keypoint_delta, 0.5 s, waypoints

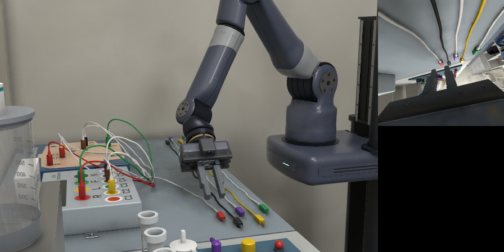R 48 333 942, 18 62 -77, 97 0 22, 21. Base. Camera 1237, 0 20 98, 100 2 0

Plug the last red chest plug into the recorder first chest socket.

R507529466502500501502500502 B500500500
